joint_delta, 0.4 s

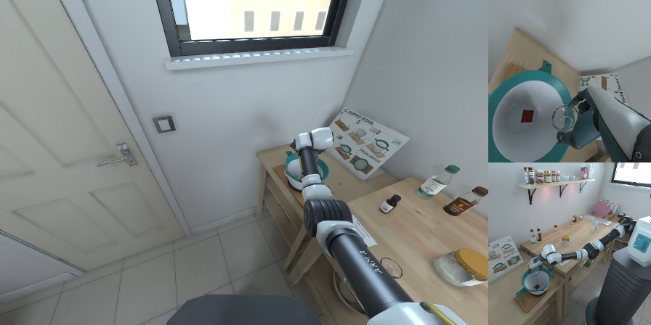R joints 55 5 48 -15 -66 1, 691 -350 194, -4 -30 -95, 99 -14 0, 34, tips 16 14 124, 15 80 125, 7 45 62, -10 43 56, -22 41 51. Torso joints 428. Base. Head 0 41. Camera 79 -4 719, 75 0 -66, 0 -100 0

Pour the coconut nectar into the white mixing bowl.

R488549560668445558485t501513499i501487499m500500500r500500500l501500500 B500500500
